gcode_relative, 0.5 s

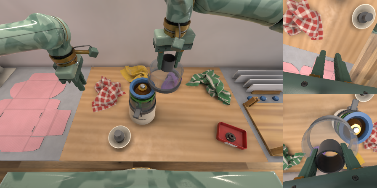R 461 -95 359, 0 0 -100, -12 99 0, 47. L 426 230 289, 1 0 -100, -100 -8 -1, 20. Base. Head 0 54. Camera 115 0 662, 58 0 -81, 0 -100 0

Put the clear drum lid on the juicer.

T1 G91 G1 X-10.9 Y63.1 Z0.6 A0.0 B0.0 C20.8 S37.0
T2 G91 G1 X-0.5 Y0.3 Z0.2 A-0.3 B-0.1 C50.6 S19.6
